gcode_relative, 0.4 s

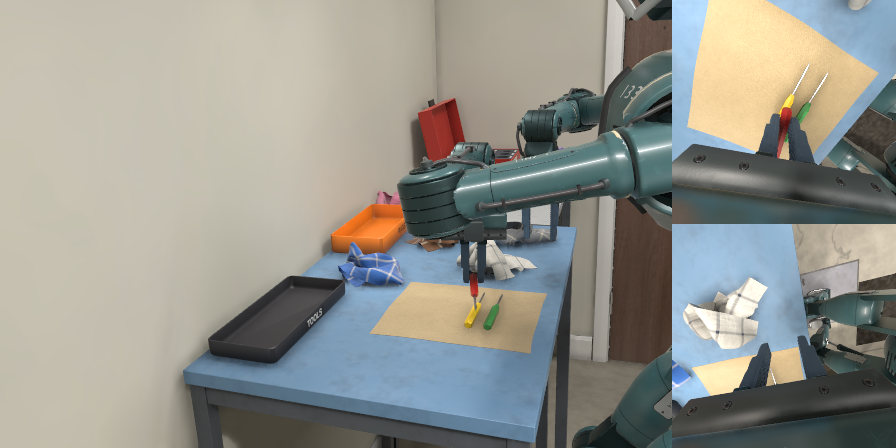R 267 -187 104, -1 1 -100, -100 0 1, 38. L 361 -6 74, 0 0 -100, -98 -22 0, 14. Base. Camera 142 1076 499, 39 -88 -28, -92 -39 -7

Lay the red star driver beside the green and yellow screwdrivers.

T2 G91 G1 X-18.4 Y-32.8 Z-15.9 A0.4 B0.0 C-11.2 S10.1
